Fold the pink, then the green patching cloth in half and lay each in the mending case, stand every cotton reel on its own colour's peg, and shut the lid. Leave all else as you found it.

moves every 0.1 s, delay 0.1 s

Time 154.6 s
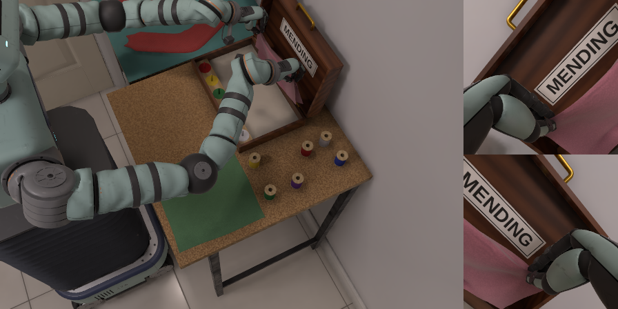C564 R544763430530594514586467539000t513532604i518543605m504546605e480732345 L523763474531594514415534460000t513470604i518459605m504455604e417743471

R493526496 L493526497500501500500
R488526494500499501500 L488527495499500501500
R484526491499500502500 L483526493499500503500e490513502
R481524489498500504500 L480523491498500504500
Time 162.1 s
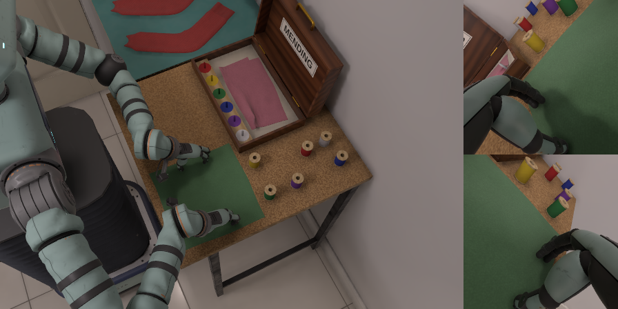C564 R492797336501600500593499537057t513503604i518570605m503575605e448729260 L473797382501600501407501462057t513496604i518429605m503424605e416761439

Rt500506500i500495500 Lt500495500i500505500m500505500
Ri500495500m500495500 Lt500495500i500505500m500505500
Rt500506500i500495500m500495500 Lt500495500i500505500
Rt500506500i500496500 Lt500495500i500505500m500505500
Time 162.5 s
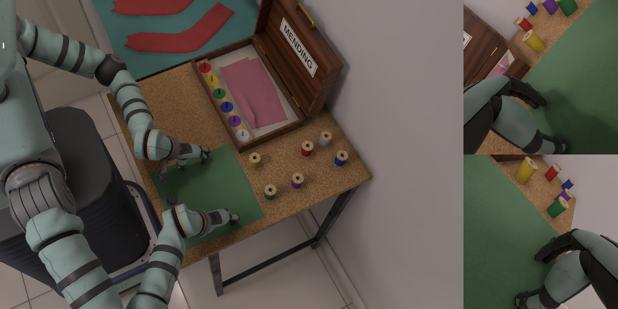C564 R492797337501600500593499537051t513505604i518564605m503573605e448729260 L474797382501600501407501462052t513495604i518434605m503426605e416761439

Rt500506500i500496500m500495500 Lt500494500i500505500m500505500
Rt500506500i500496500m500495500 Li500505500m500505500
Rt500506500i500495500 Li500505500m500505500
Rt500506500m500495500 Lt500495500i500506500m500501500
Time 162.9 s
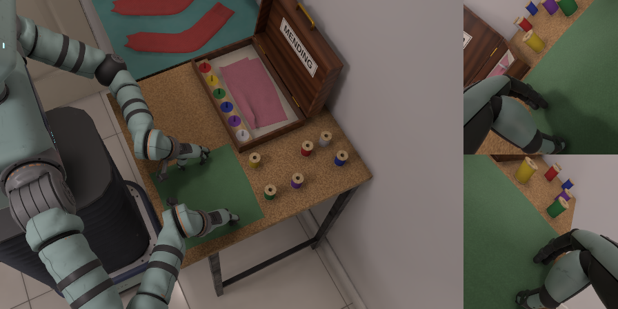C564 R492797337501600500593499537045t513508604i518560605m503571605e448729260 L474797382501600501407501462047t513493604i518439605m503428605e416761439

Ri500495500m500495500 Lt500495500i500506500
Rt500505500i500494500m500495500 Lt500495500i500507500m500499500
Rt500505500m500495500 Lt500495500i500503499
Rt500505500i500498499m500495500 Lt500495500i500502499
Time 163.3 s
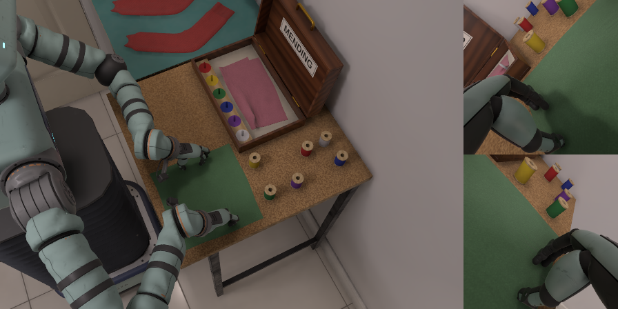C564 R492797337501600501593499537037t513512604i518558606m503566605e448729260 L474797382501600501407501462041t513488604i518441606m503428605e416761439

Rt500505500m500495500 L498501500t500495500
Rt500505500m500495500
Rt500505500m500495500 Lt500495500
Rt500505500i500501500m500495500
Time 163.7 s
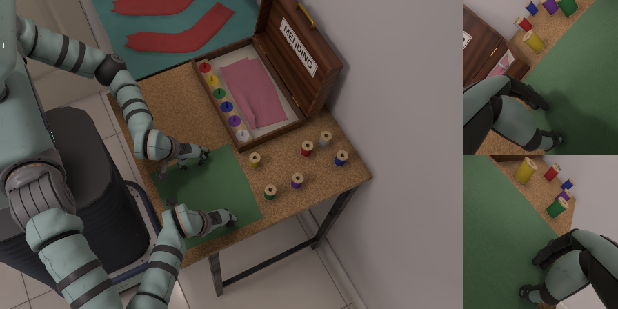C564 R492797336501600501593499537030t513516604i518556605m503561605e448729260 L473797382501600500407501462039t513486605i518442605m503427605e416761439

Rt500505500m500495500 Lt500495500
Rt500506500m500495500
Rt500502500m500494500
Rm500494500 Lt500495499i500503499m500502500
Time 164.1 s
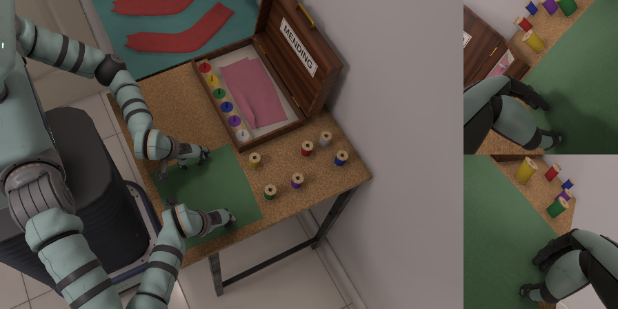C564 R492797336501600500593499537028t513516605i518557605m503557606e448729260 L473797382501600500407501462038t513485605i518443605m503427605e416761439

Ri500501500m500494499 Lt501487497i500508498m500505499
Rt500507499i500499500m500498499 Lt501479495i499512497m500507499
Rt501516497i499493499m500496498 Lt502479495i499511497m500508499
Rt502523494i499489497m501495497 Lt501485496i500508498m500508500
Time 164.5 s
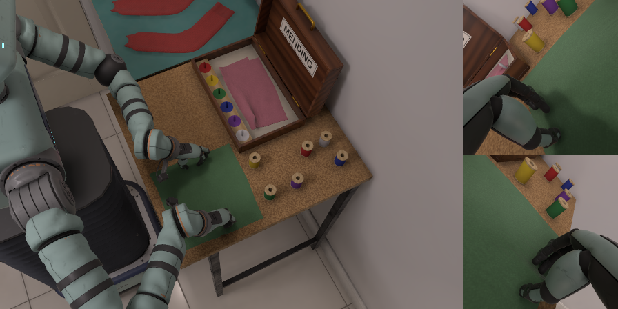C564 R492797337501600500593499537027t512516605i518558605m503553605e448729260 L474797382501600500407501462026t513477603i518449604m503428605e416761439

Rt502525493i499489497m501494498 Lt501492497i500506498m500509499
Ri500491497m500495498 Lt500495499i500505499m500508499
Rt501509497m500496499 Lt498509504i500496503m500499500
Ri500495499m500496500 Lt499508504i500497503
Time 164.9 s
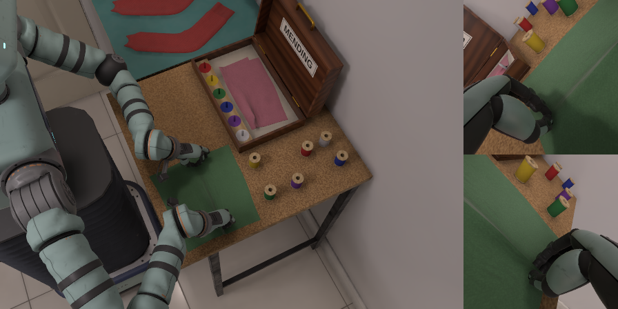C564 R492797336500600500593500537000t514536601i517548603m504548603e448729260 L474797382501600501407501462007t514464600i517456602m503434604e416761439

Rt501508498i500494499 Lt499505503i501498502m500496501
Rt501508497i500493498m500496499 Lt500501502i501501501
Rt501510496i500492497m500495498 Lt500499501i500503501
Ri499491497m500494498 L499499500t500498501
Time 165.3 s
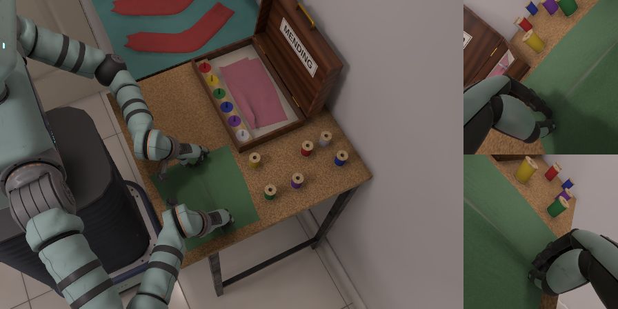C564 R492797336501600500593499537000t514536601i518548604m504547604e448729260 L473797382501600501407501462015t513470604i518454605m503431605e416761439

Ri499491497 Lt500497501i500505500
Lt500496500i500506498
Rt501511495 L499500501t500495500i500506498
R499499500i500490496m500494498 Lt500494500
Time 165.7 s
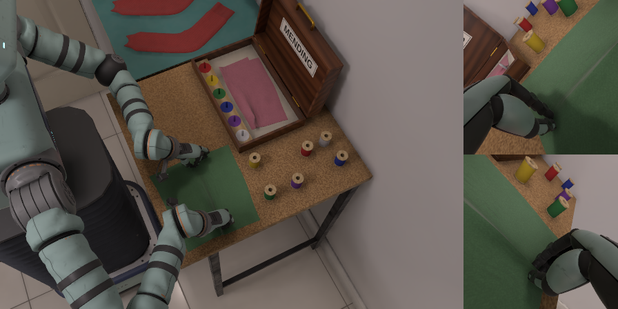C564 R492797336501600500593499537000t514535602i517547604m504546604e448729260 L473797382501600500407501462011t513468605i518460605m503430605e416761439

Rt501512495 Lt500493499
L499501501t500491499
L499502501t501490496i499504498m500502500
R499500500 L499503501t502482493i499509496m500505500
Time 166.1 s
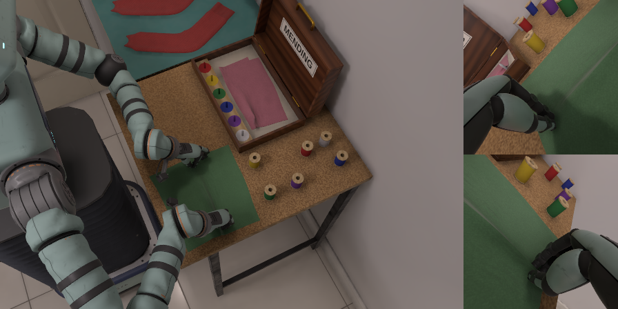C564 R492797336501600500593499537000t514535602i518547604m503545604e448729260 L473796382501600500407501462010t512467606i518460605m503430605e416761439

Lt503474489i498514493m500509499
Lt503473489
hold
Lt505481492
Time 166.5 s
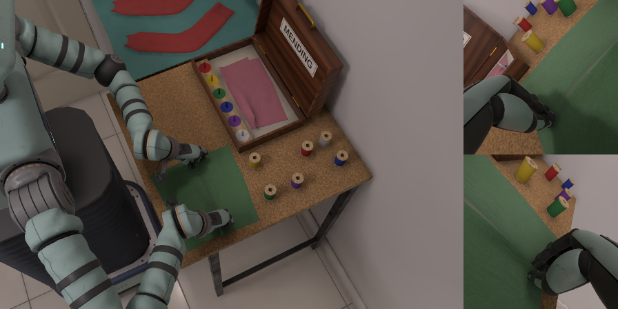C564 R492797336501600500593499537000t514535602i518547604m503545604e448729260 L473797382501600500407501462000t509456602i518465603m503438604e416761439

R499499500 L499499501t505487494
hold
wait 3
Lt504508504i501496502m500499502
Lt504507503i501497501m500502501
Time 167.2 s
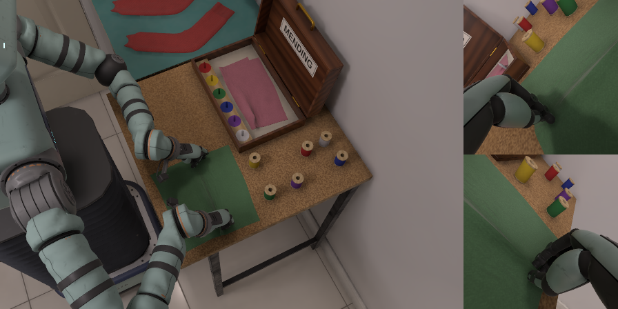C564 R492797336501600500593499537000t514535602i518547604m503545604e448729260 L474797382501600501407501462000t508454602i517464603m504439604e416761439

hold
R499499501 Lm500503501
R499497501 L498498500m500504501
R498495500 L498496500
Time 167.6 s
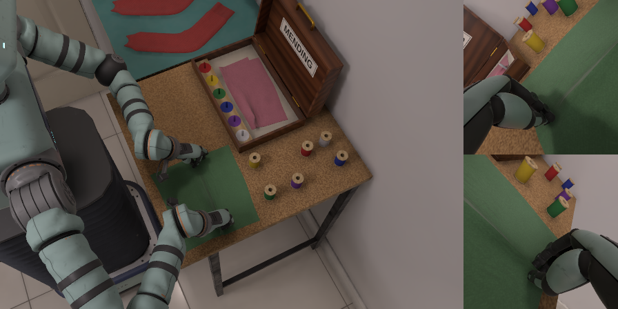C564 R492797336500600500593499537000t514535602i518547604m503545604e448729260 L474797382501600501407501462000t509458603i518462604m504440605e416761439

R499490500t501513495 L498491500m500505500
R499483501 L499483501m500506499
R498476501 L499477501m500505500
R499471500 L499472500i500495502m500505500e505494497
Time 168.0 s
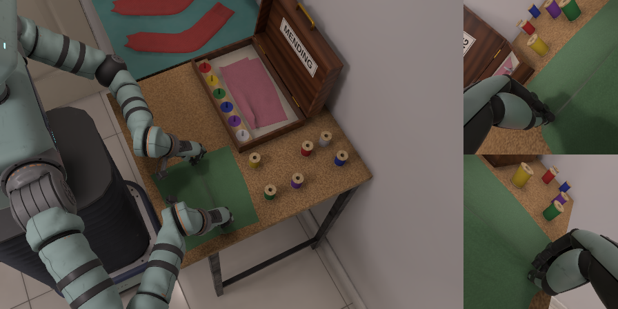C564 R492792336501600500593499537000t514535602i518547604m503545605e449726260 L474792382501600500407501462000t509458603i518462604m504446605e416761439

R499472500i499489496m501494497 L499472500t504502501m500505500e510488500
R499477501 L499477500t504504502m500505500e510488502
R499485501 L499485501m500506500e506493500
R499492501 L498493501m500506500
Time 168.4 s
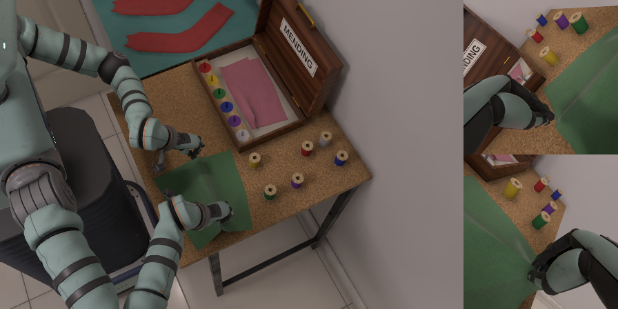C564 R492781336501600500593499537000t514535602i517547604m504545604e450714259 L474781382501600500407501462000t509459604i518460605m504451606e420757438

L498497500m500507499
Lt503503500m500502499
Lt503504500
hold
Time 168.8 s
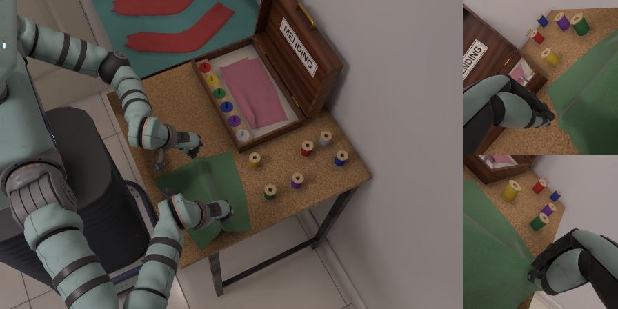C564 R492781336501600500593499537000t514535602i517547604m504545604e450714259 L474781382501600500407501462000t509460604i518460605m503453607e420757438

Lt503499499i501500500m500503498
R499500500 Lt502502500i501496501m500500499
R499504500 L499500501t502517503i503482504m500490501
R498506500 L499501500t501531503i502467504m500479501
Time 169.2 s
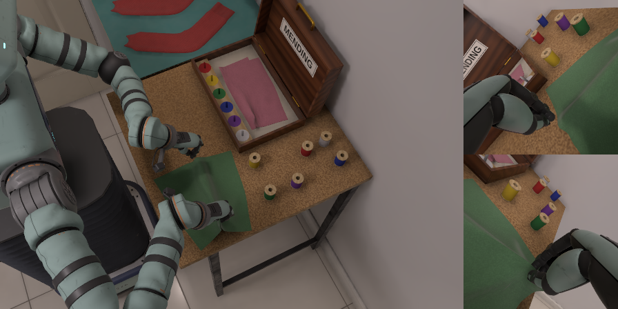C564 R492781336500600500593499537000t514535602i517547604m504545604e450714259 L474781382501600500407501462000t509460603i518461604m503452606e420757438

R498507500 L499501500t501534501i501464501m500476500
R499507501 L499501500t501526499i500477499
R499507501 L499501501i498488497m500488498
R499506500 L498501501
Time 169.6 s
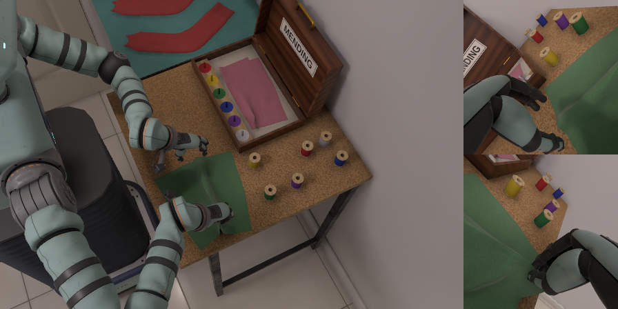C564 R492786336501600500593499537000t514535602i517547604m504545604e449719259 L474782382501600500407501462057t511496605i520425607m503427606e419757438

R498506500t501514494 L498502501
R498507500 Lt501501500i499500500m500498500
R499507501 L499501500
R499507501 L499501500t501500500
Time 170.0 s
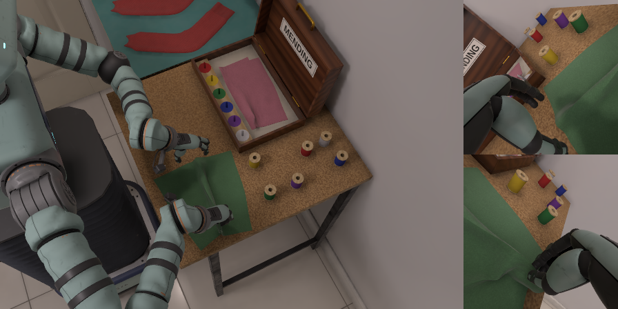C564 R492789336500600500593499537000t514535602i517547604m504545605e449722260 L474784382501600501407501462063t512498604i518423606m503423605e419758439

R499506500 L499501500
R499506500 L499501501
R499507501 L498501501
R498507501 L498501500
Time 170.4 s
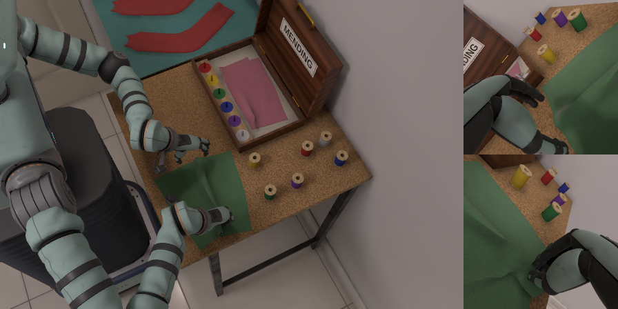C564 R492793336500600500593499537000t514535602i517547604m504545605e449726260 L474785382501600501407501462062t512498604i518424606m503423605e419758439

R499506500 L499501500
R499504500
hold
hold
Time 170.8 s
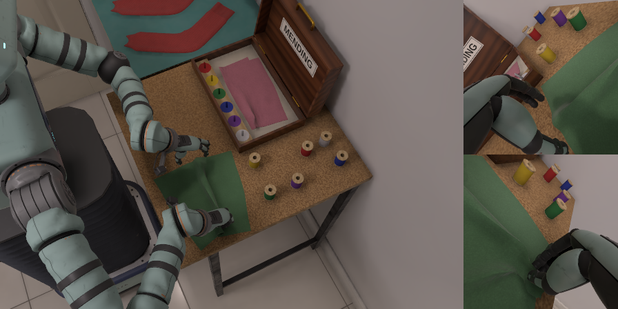C564 R492795336500600500593499537000t514535602i517547604m504545605e448728260 L474785382501600501407501462062t512498604i518424606m503423605e419758439

hold
L500504496500500499500
L502510492
L502515491e507492497
L502518492e509488499
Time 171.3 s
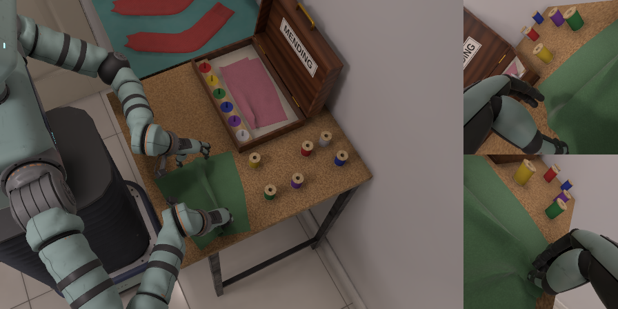C564 R492795337501600500593499537000t514535602i517547604m504545605e448728260 L474788380501600501407501462062t512498604i518424606m503423605e419758438

L501515496e505493500
L499510499e501498500
L498508500e500501500
L498506501
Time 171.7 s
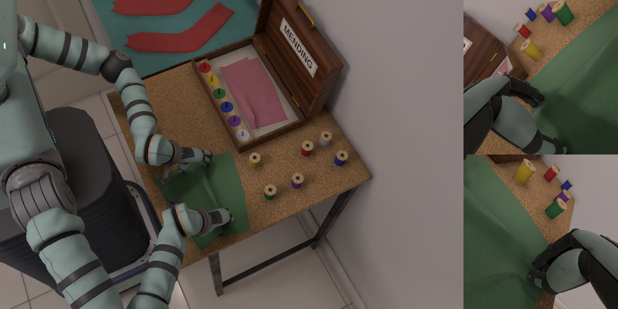C564 R492795336500600500593499537000t514535602i517547604m504545605e448728260 L475795378501600501407502462062t512498604i518424606m503423605e421755437

L499503501
hold
hold
Lt500496500m500503500
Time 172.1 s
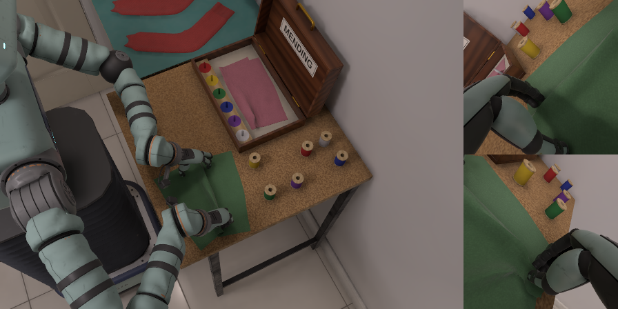C564 R492795336501600500593499537000t514535602i517547604m504545605e448728260 L475797378501600500407501462061t512498604i518425605m503424605e421755437

Lt500494500i500503499m500505500
hold
Li500504499m500505500
Lt500493500i500506500m500505500
Li500507500m500505500
Lt500498500m500505500
Li500505500m500505500
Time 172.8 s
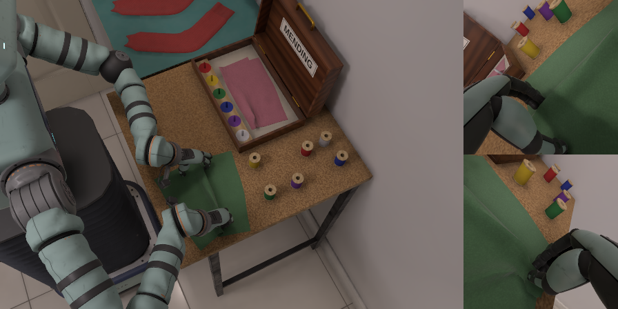C564 R492795336501600500593499537000t514535602i517547604m504545605e448728260 L475797378501600500407501462054t512496604i518433605m503427605e421755437

Li500505500
Lm500505500
Li500504500
Li500504500m500505500
